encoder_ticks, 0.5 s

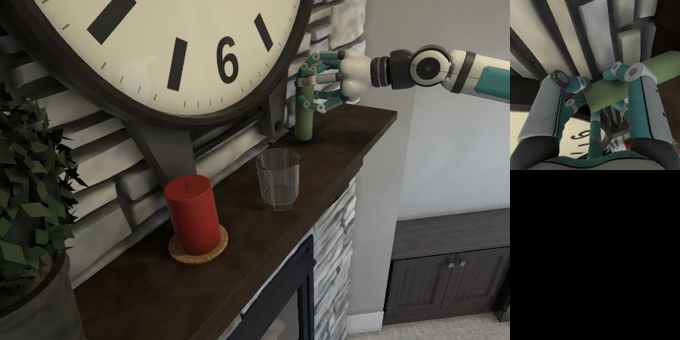R joints 31 -2 80 7 21 -115, 641 -329 1737, 87 -46 -17, 40 87 -30, 43, tips 0 -26 145, 36 -16 145, 19 33 145, -14 21 145, -19 -6 143. Torso joints 844. Camera 781 433 1989, -1 -85 -52, -99 7 -10
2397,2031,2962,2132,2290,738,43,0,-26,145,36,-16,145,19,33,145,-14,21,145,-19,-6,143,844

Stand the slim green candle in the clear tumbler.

2328,1995,2938,2086,2352,791,28,-1,-11,138,25,2,139,19,12,139,-7,-2,133,-9,-3,139,844
